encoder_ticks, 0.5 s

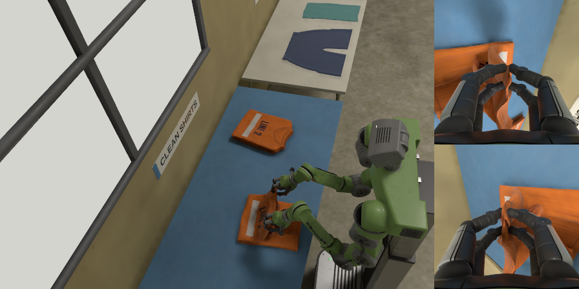R joints -14 -34 58 101 138 106 -22, 504 -127 1008, 62 1 -79, -79 -1 -62, 0, tips 19 -9 144, 18 7 143, -18 8 144, -18 -8 145. L joints -22 -10 23 121 125 121 -25, 503 90 1009, 62 0 -79, 79 1 62, 1, tips 18 9 144, 18 -7 143, -18 -9 143, -18 8 144. Torso joints 756. Base. Camera 296 946 2710, 27 -59 -76, -95 -27 -13
1885,1656,2704,3200,3621,3249,1797,0,19,-9,144,18,7,143,-18,8,144,-18,-8,145,1798,1935,2307,3427,3469,3424,1761,1,18,9,144,18,-7,143,-18,-9,143,-18,8,144,756,0,0,2048

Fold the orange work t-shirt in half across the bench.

1851,1557,2599,3299,3658,3117,1902,0,18,19,126,18,-31,115,-18,-31,115,-18,32,113,1746,1829,2221,3501,3520,3275,1909,0,18,-18,127,18,29,117,-18,30,116,-18,-30,115,756,0,0,2048
